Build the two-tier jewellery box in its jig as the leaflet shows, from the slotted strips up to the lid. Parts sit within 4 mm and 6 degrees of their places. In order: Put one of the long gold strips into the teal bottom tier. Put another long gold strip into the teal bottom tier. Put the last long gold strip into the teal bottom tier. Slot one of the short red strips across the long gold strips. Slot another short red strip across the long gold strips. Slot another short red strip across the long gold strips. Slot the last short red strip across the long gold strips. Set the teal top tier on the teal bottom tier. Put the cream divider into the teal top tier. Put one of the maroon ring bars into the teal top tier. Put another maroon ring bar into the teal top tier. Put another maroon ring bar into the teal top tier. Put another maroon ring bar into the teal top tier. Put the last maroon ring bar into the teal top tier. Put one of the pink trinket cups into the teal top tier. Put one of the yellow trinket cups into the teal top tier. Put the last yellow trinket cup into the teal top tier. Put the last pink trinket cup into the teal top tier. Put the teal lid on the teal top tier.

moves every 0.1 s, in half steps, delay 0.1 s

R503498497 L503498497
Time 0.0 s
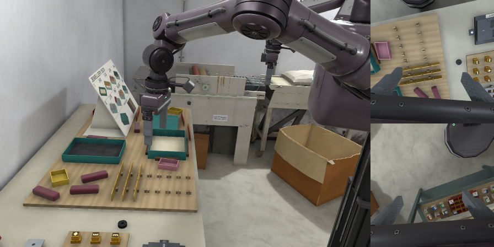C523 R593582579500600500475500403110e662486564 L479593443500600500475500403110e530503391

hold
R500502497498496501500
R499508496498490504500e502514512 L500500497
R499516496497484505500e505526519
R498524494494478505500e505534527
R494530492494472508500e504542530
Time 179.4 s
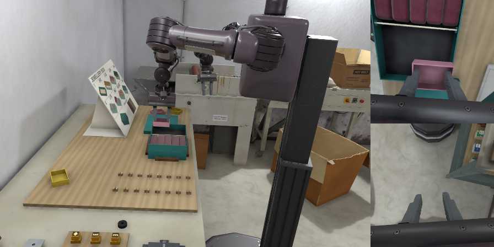C523 R537636690510596472405500468037e560537646 L476628550500600500400500498045e480528482

L502522496
L503532497
L500530500
L498520504501500502490
L498510501
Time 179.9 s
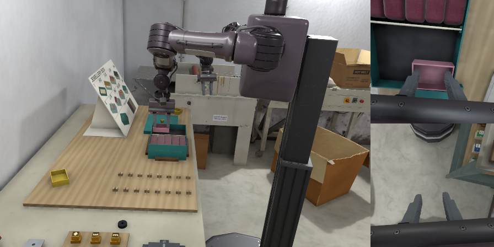C523 R537636690510596472405500468037e560537646 L475635551500600500400500498045e481532484

L500504497
L500500497500500500500
hold
L502500496500500500496
hold
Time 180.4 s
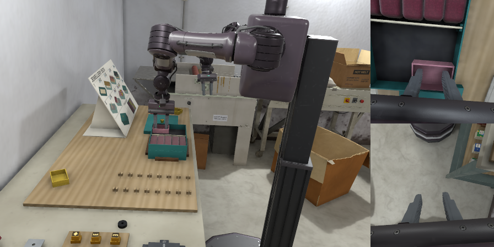C523 R537636690510596472405500468037e560537646 L475636551500600500400500498035e481533485

hold
hold
R489496478503486500497 L502470499e500480503
R471494459504468502500 L496442493500502500500e499462493
R459490448505450503500 L476430465497512500500e496454477
R456488443507436505500e504482502 L453432437494520499500e495450460
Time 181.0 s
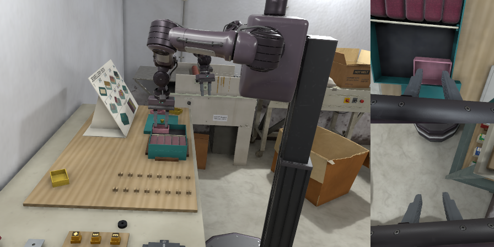C523 R534636688512596474408500460037e563535647 L475632551500600500400500498035e481528484

R453490443508428506500e500486500 L434450414493526501500e497454453
R459494448505428506500e497490500 L424476402491532502500e499466454
R459492454504428507500e493494498 L419488399491536502500
R461494457504428507500 L420496400490538503500
R463494458503428510500 L419504399488540505500
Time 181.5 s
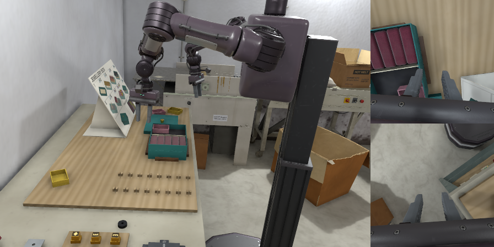C523 R521634673518598491457500410034e566530647 L456619528498600493403500525035e480517469

R463494458502430512500 L419508399488542505500
R461496457500430510500 L417510400489542506500e499510464
R460494455499428508500e487502497 L417514400491542508500e497528456
R458494452496428508500 L417520397491542508500e497538453
R456496450496430508500 L418520401494540508500e499542454
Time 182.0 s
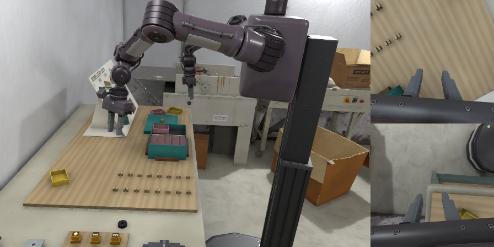C523 R509633661511599503525500403034e566528647 L433622500489598486420500560035e480518458

R454496447496428508500e478506495 L417522403494538508500e501536463
R454498445494428508500 L420524403494534508500e501540470
R453500443492434506500 L422526406495530509500
R450502443494442505500 L427530412496524508500
R458508449497460503500 L442530433498516504500e496546508
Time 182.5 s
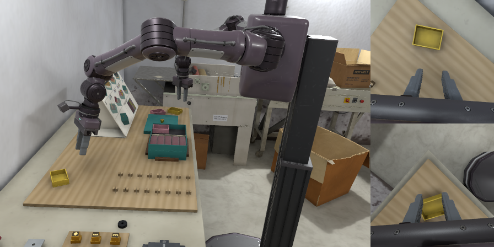C523 R497633648502600502577500436034e561529646 L412628476479597485443500582035e481527446

R470514460498478501500 L463528455
R486514480498492501500 L484522477
R499510496 L498510494
L505502503
hold
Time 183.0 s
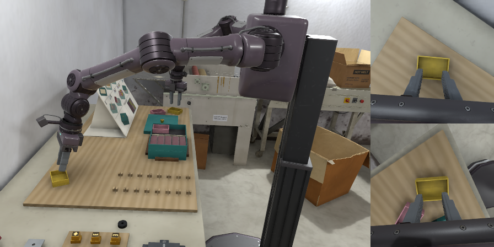C523 R488636638500600500591500458034e553529644 L400636462475596486451500587035e480535447

hold
hold
hold
hold
R503500500
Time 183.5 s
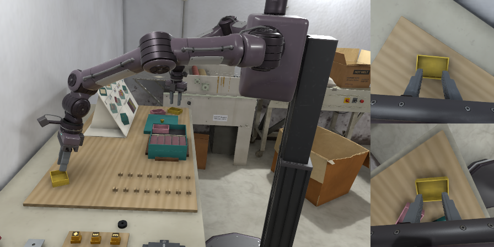C523 R488636639500600500591500458034e553529644 L400636462475596486451500587035e480535447

R504500502 L504496499
hold
L504498499
hold
R502498499
R502512499
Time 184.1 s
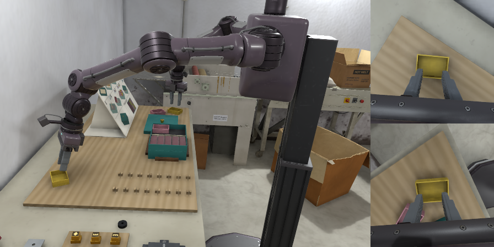C523 R489636639500600500591500458034e554530644 L400636462475596486451500587035e480535447

R503536497
R505546496
R503536497
R502522499501500502514
R503510500
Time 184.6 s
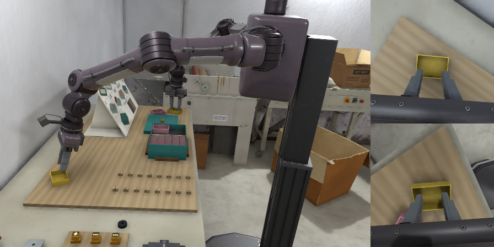C523 R489645639500600500591500458034e551533643 L400636463475596486451500587035e480535447

hold
hold
hold
hold
hold
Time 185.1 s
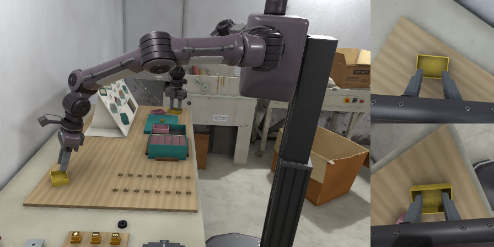C523 R489646639500600500591500458035e551534642 L400636462475596486451500587035e480535447

hold
hold
hold
R502474496
R504450492500498500500
R503432469500494500500e507470502
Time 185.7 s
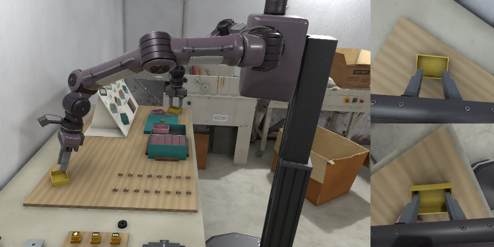C523 R489643638500600500591500458045e552533643 L400636463475596486451500587035e480535447

R504426442500490500500e503464500
R506434417500488500500
R507450398500484500500
R506464388499482498500
R507474386499480498500
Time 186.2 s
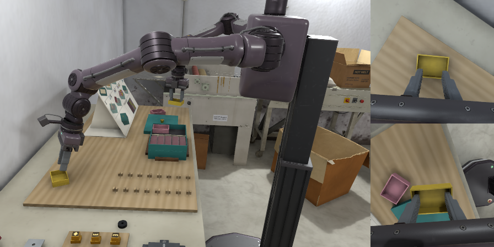C523 R490626618499600500595501469045e554526643 L400636462475596486451500587035e480535447

R508482384500480500500e446492472
R508486384500480500500e442488468
R508490384500480500500e437490461
R509494386500480500500
R508498384500482500500
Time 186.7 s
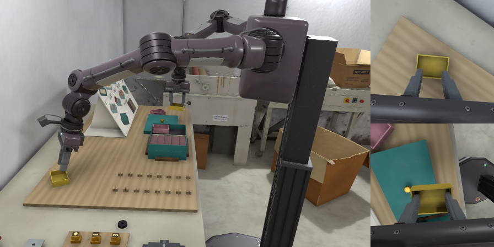C523 R491622586499600501599501488045e540523636 L400636462475596486451500587035e480535447

R508502387499484498500
R508508390499486498500
R507512398498488501500e440510433
R506516420498492501500
R505518446
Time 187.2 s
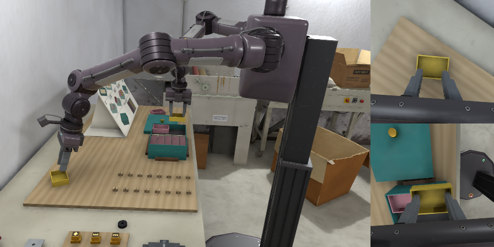C523 R493624556500600500600500502045e522525619 L400636462475596486451500587035e480535447

R505516475
R505510496
R504506505
hold
hold
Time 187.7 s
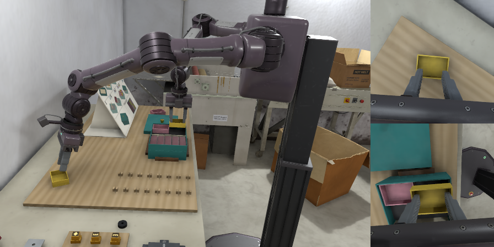C523 R493628551500600500600500503045e517528613 L400636462475596486451500587035e480535447

hold
hold
R501498502
R501498504
hold
hold
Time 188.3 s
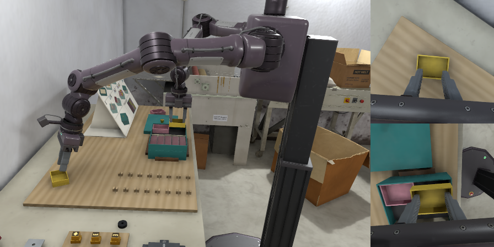C523 R493628551500600500600500503045e517528614 L400636462475596486451500587035e480535447

hold
R504500499
R506502498498498501500
R504506499
R503512500498500501500
R503524500
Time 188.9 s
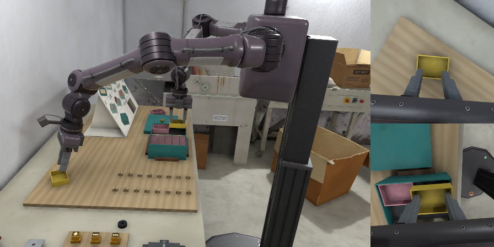C523 R493629551499600499600501503045e518528614 L400636462475596486451500587035e480535447

R503532503
R502528506
R505520506500500500490
R504512505
hold
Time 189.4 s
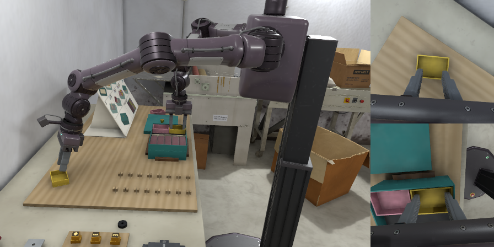C523 R494636551499600499600501503045e517533613 L400636462475596486451500587035e480535447

hold
R501502502
hold
hold
hold
hold
